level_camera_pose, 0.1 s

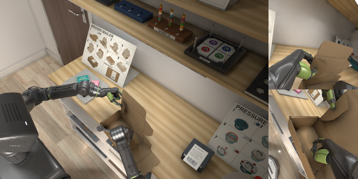R -64 1053 542, -5 98 -17, 30 18 94, 0, tips 32 78 94, 28 110 121, 5 40 64, -10 37 59, -22 37 55. L -68 926 704, 63 50 -59, -72 9 -69, 8, tips 14 -37 123, 23 -61 125, 8 -59 124, -10 -43 56, -22 -41 51. Base. Camera 1876, 0 75 66, 100 0 0
R484763386495598483530518594000t500500500i500500500m500500500r500500500l500500500 L483732426563550441428509431008t500500500i500500500m500500500r500500500l500500500 B500500500

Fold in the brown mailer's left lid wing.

R483766384493597477528524593000i504493503l500500501 L482731426563550441428509431015t501505500i500494500m501494500r500501501l501501500
